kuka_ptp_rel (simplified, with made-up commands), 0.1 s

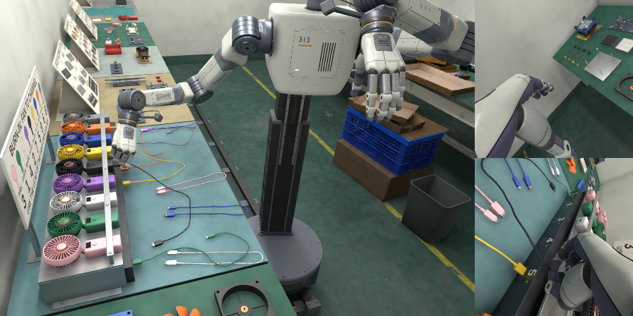R joints -33 27 57 103 61 -66 -68, 263 -637 97, 7 -40 -91, 95 30 -6, 0, tips 18 40 106, 20 52 108, 7 45 62, -10 43 56, -22 42 51. L joints 104 12 -74 81 66 -97 64, 606 -14 498, 0 0 -100, -100 0 0, 96, tips 15 12 123, 21 -106 124, 4 -106 125, -13 -107 122, -28 -104 102. Torso joints 792. Base. Camera 1285 -321 791, -84 6 -54, 4 100 5

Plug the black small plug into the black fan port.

R: PTP_REL {A1 -0.03, A2 -0.03, A3 0.02, A4 0.08, A5 -0.02, A6 -0.01, A7 0.03}
R: SET_thumb({thumb_x -0.4, thumb_y -7.4, thumb_z 2.6})
R: SET_index({index_x -1.3, index_y 7.6, index_z 2.7})
R: SET_middle({middle_x -0.5, middle_y -0.6, middle_z 3.9})
R: SET_ring({ring_x 0.0, ring_y -1.1, ring_z 3.1})
R: SET_little({little_x 0.0, little_y -1.3, little_z 2.3})
L: PTP_REL {A1 -0.01, A2 0.07, A3 0.02, A4 0.08, A5 0.01, A6 -0.01, A7 0.01}
